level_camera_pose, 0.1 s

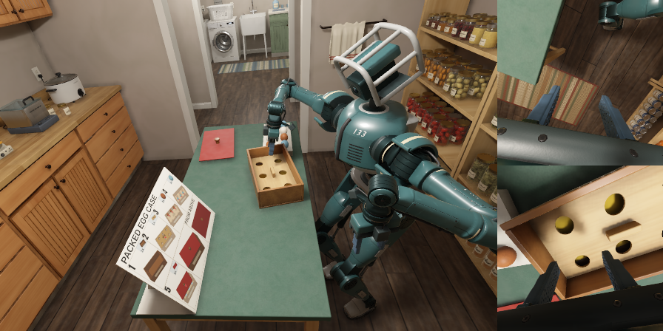R 32 710 1106, -17 99 -1, -1 -1 -100, 65. L 267 660 482, 0 100 0, 99 0 14, 60. Base. Camera 839, -6 58 81, 99 10 0
R508677527483599499499499400065 L567665371500600500599500514060 B500500500

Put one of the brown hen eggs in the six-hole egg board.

R508678540489599501488500401063 L567665370
